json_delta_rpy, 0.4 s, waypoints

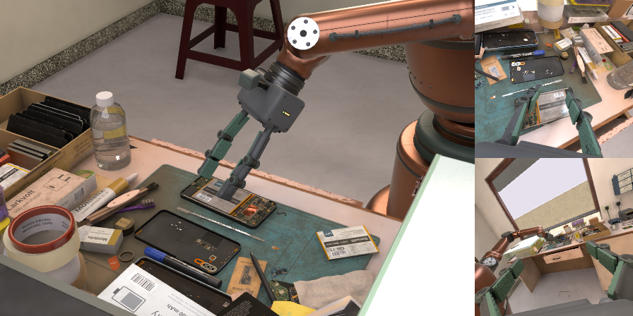R 572 -129 1072, 14 99 -7, 98 -15 -15, 138. L 649 641 817, 54 34 -77, 51 -86 -2, 60. Camera 580 1456 1419, 4 -82 -57, -100 -4 -1

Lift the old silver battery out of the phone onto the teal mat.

{"right": {"position": {"x": 0.1, "y": -0.2, "z": 0.0}}, "left": {"position": {"x": -2.8, "y": -13.8, "z": -16.5}, "rotation": {"roll": 0.2, "pitch": -2.7, "yaw": 25.4}, "grip": 0.63}}
